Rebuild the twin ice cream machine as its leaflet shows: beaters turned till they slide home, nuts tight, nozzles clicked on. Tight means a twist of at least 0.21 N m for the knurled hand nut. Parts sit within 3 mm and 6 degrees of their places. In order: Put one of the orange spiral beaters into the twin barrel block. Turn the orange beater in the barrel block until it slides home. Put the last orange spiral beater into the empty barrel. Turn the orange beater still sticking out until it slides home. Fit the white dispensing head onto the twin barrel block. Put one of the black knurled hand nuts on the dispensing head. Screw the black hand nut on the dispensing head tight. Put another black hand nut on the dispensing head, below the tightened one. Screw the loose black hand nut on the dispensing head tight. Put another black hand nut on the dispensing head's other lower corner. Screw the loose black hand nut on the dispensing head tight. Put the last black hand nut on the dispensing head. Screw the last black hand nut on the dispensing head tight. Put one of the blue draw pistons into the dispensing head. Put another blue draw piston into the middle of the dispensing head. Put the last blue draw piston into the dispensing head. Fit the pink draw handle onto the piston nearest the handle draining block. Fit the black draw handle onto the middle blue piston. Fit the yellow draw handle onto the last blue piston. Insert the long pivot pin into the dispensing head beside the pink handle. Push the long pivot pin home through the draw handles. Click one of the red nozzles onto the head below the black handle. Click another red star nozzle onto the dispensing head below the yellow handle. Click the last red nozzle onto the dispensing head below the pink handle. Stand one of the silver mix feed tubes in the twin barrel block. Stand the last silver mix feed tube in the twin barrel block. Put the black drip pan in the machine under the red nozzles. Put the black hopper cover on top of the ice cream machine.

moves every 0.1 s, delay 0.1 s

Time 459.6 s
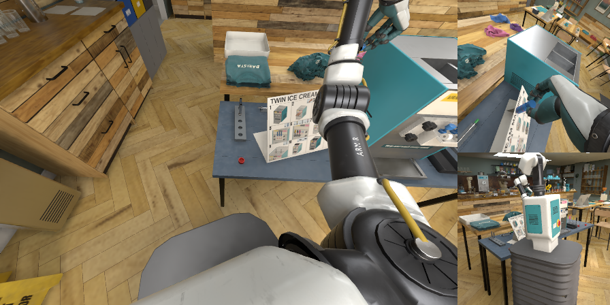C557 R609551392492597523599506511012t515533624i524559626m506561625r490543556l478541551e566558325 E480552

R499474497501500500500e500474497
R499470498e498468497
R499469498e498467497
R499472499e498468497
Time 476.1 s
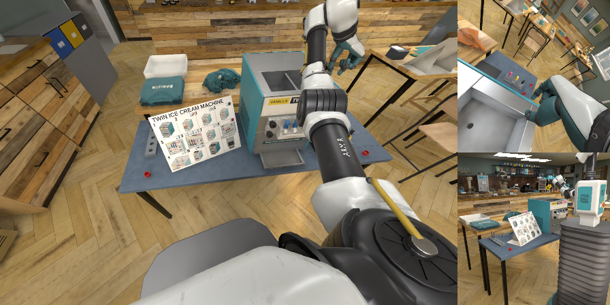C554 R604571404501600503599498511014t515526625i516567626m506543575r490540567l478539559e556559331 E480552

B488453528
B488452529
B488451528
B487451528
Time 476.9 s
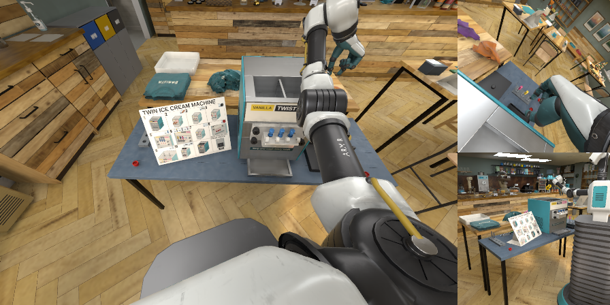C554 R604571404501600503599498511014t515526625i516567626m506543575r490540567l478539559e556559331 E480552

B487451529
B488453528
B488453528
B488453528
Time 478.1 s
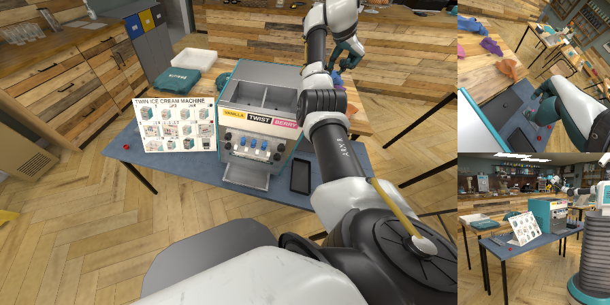C554 R603571404501600503599498511014t515526625i516567626m506543575r490540567l478539559e555559331 E480552

B491466520
B492469518
B492471517
B493473516
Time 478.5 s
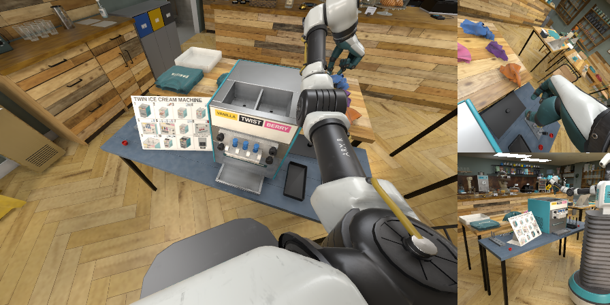C554 R603571404501600503599498511014t515526625i516567626m506543575r490540567l478539559e555559331 E480552

B493476515
B494479513
B495481511
B496483510
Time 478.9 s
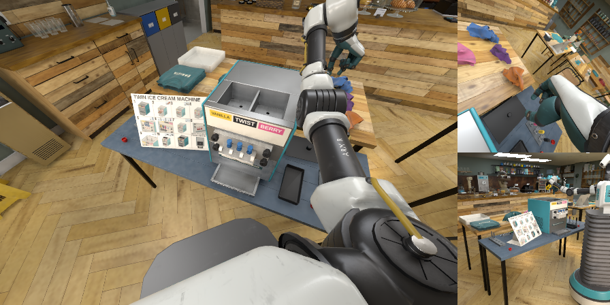C554 R603571404501600503599498511014t515526625i516567626m506543575r490540567l478539559e555559331 E480552

B496486508
B497488507
B498491505
B498494503
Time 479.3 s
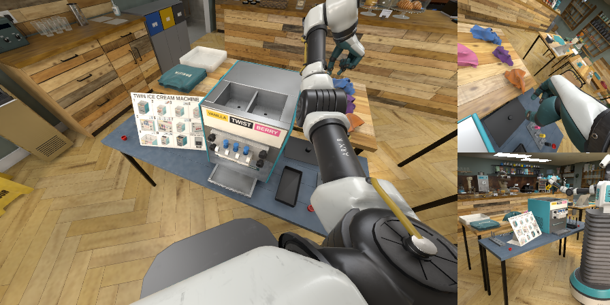C554 R603571404501600503599498511014t515526625i516567626m506543575r490540567l478539559e555559331 E480552

B499497502
hold
hold
hold
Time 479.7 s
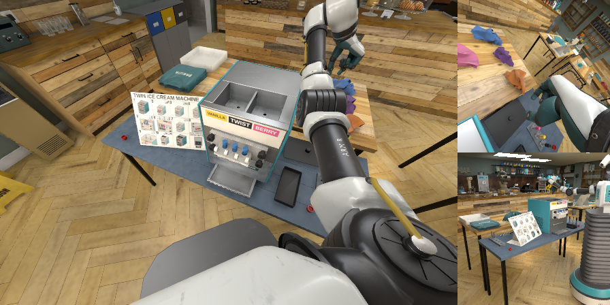C554 R603571404501600503599498511014t515526625i516567626m506543575r490540567l478539559e556559331 E480552

hold
hold
R507506493498498501500
R515515488495495502500
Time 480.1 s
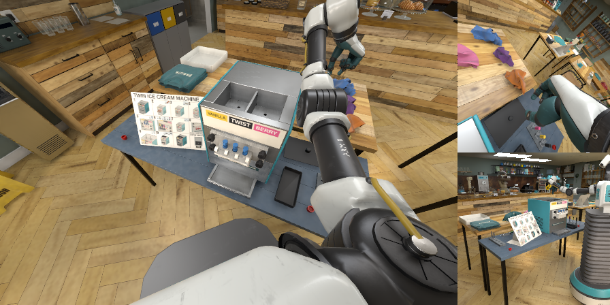C554 R604572403501600503599499512014t515526625i516567626m506543575r490540567l478539559e557560330 E480552

R526528481491492502500
R532536475488489501500
R533542472487488499500
R529543472487487497500
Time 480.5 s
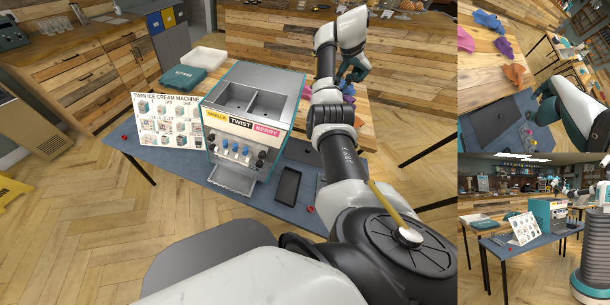C554 R616586394500599488597503525014t515526625i516567626m506543575r490540567l478539559e567571325 E480552

R525544471487487494500
R523545471487487493500
R520544471487487492500
R517544472487486491500
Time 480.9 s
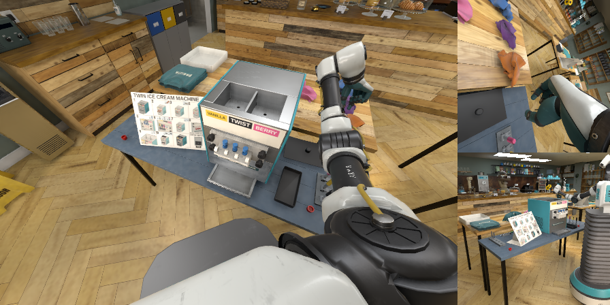C554 R626604383513595471591501542014t515526625i516567626m506543575r490540567l478539559e578585313 E480552

R512543472487486490500
R508543472487486489500
R502543471487485488500
R497543470488484487500
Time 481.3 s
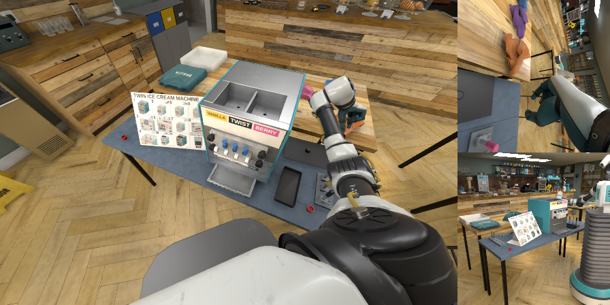C554 R631622372534585459580497560014t515526625i516567626m506543575r490540567l478539559e586597298 E480552

R490544468488483486500
R484545466488482487500
R475543465488480488500
R469540465489480489500
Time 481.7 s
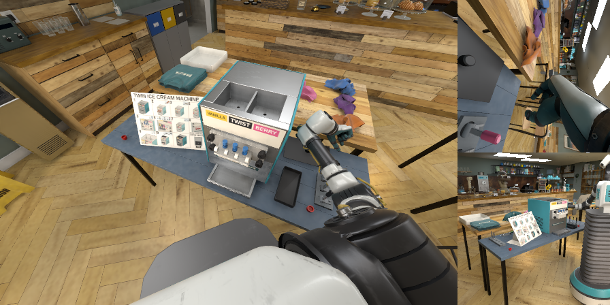C554 R626639359559569458561495579014t515526625i516567626m506543575r490540567l478539559e589608280 E480552

R468534468492482492500
R472528472493485494500
R480520478495489496500
R487514485496493498500
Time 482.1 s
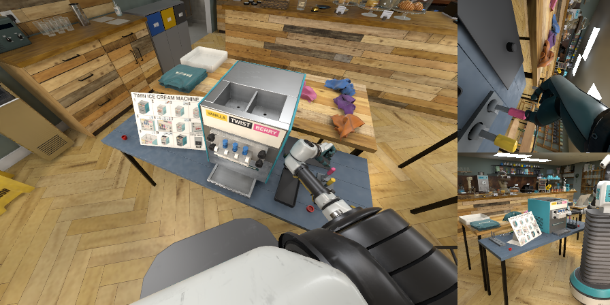C553 R616651349574559466542499591014t515526625i516567626m506543575r490540567l478539559e586616265 E480552

R493506492498496499500
hold
hold
hold
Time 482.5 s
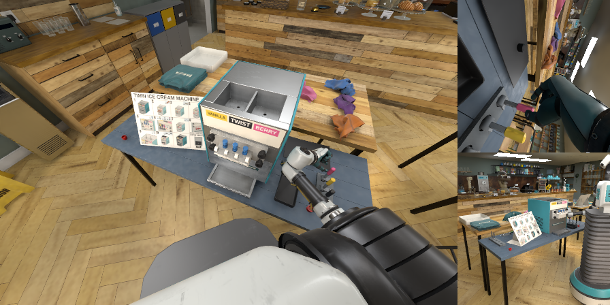C553 R614653347575558468539500592014t515526625i516567626m506543575r490540567l478539559e586617262 E480552

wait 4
R499499500
R499499501
hold
hold
R499499500
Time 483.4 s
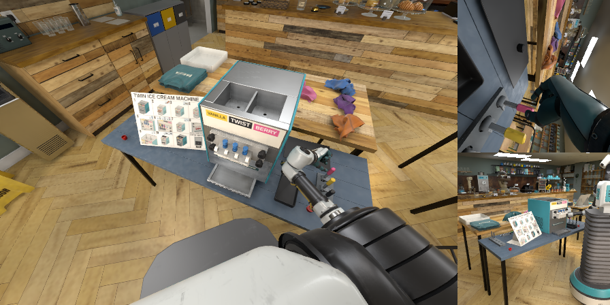C553 R614653347575558468539500592014t515526625i516567626m506543575r490540567l478539559e585617262 E480552

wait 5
R501503499
R503509498500501500500
R505517496
R506520495500501500500
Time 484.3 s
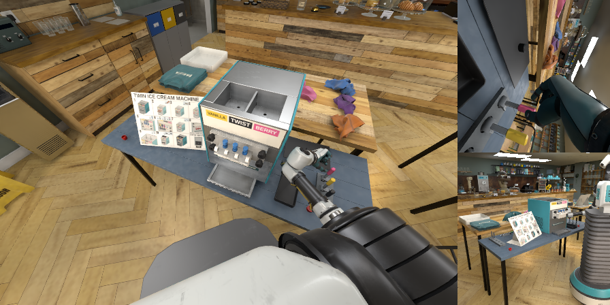C553 R615656347575558467540500592014t515526625i516567626m506543575r490540567l478539559e584617262 E480552

R507519495500501500500
R508515495
R509511495
R510508495
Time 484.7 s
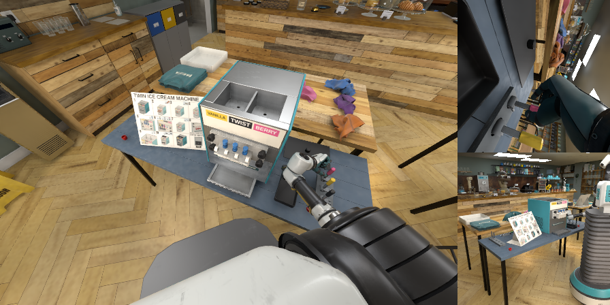C553 R619664345574558466541500591014t515526625i516567626m506543575r490540567l478539559e584618261 E480552

R508504496500500500500
R505503497
R502501498
hold
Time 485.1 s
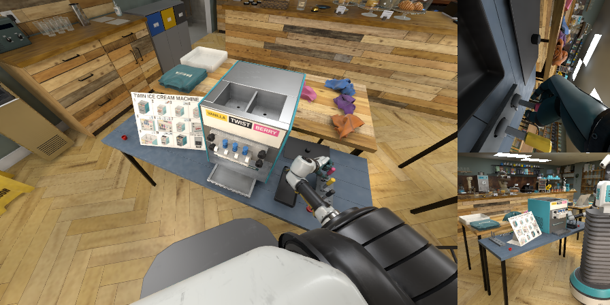C553 R622666343574558466541500591014t515526625i516567626m506543575r490540567l478539559e585617260 E480552

hold
hold
Rt500506500i500494500
hold
Rt500506500i500493500
